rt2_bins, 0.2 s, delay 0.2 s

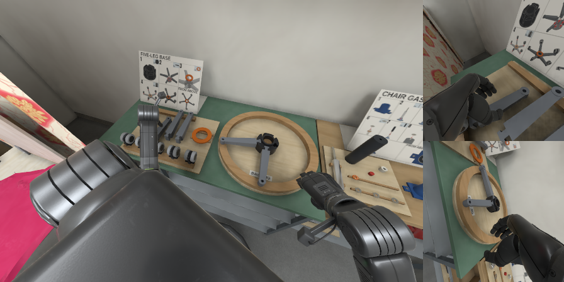R 367 -97 169, 35 -24 -91, 57 82 0, 42, tips 15 18 124, 21 75 125, 4 75 125, -12 76 122, -27 78 110. L 289 609 93, 35 6 -93, 18 -98 1, 40, tips 15 -19 124, 21 -74 125, 4 -74 126, -12 -75 122, -28 -77 109. Base. Head 39 52. Camera 52 48 652, 47 38 -80, 63 -78 -1

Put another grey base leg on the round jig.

0 128 128 128 128 128 128 144 128 128 128 128 128 128 128 128 128 128 128 128 128 128 128 128 129 116 128 128 128 150 128 128 128 128 128 128 128 128 128 128 128 128 128 128 128 128 128 128 128 128
